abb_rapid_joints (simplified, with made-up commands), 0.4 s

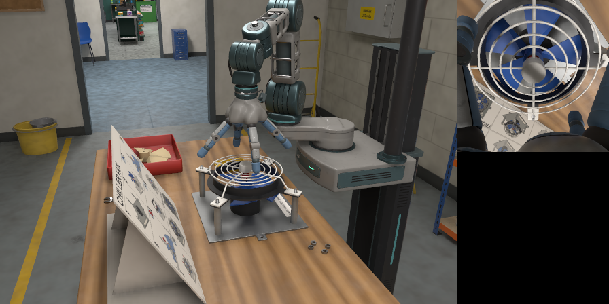R joints 18 -67 2 111 0 66 -41, 429 195 176, 0 0 -100, 0 100 0, 160, tips 0 -93 157, 121 0 141, 0 92 158, -122 0 140. Torso joints 597. Base. Camera 723 1159 597, -23 -90 -38, -97 25 -1
MoveAbsJ [17.8,-67.1,2.3,111.2,-0.1,66.4,-40.7], v10, fine, tool0;
g_MoveTo 160.4;
Set_thumb [0.0,-92.5,157.3];
Set_index [120.9,0.0,140.9];
Set_middle [0.0,92.5,157.8];
Set_ring [-122.0,0.0,139.9];
Set_torso [597.0];
Set_base [0.0,0.0,0.0];

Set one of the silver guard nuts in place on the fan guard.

MoveAbsJ [17.1,-66.8,1.3,109.3,0.5,69.5,-41.6], v40, fine, tool0;
g_MoveTo 142.5;
Set_thumb [0.0,-80.8,157.3];
Set_index [124.5,0.0,138.4];
Set_middle [0.0,79.5,157.7];
Set_ring [-123.2,0.0,138.7];
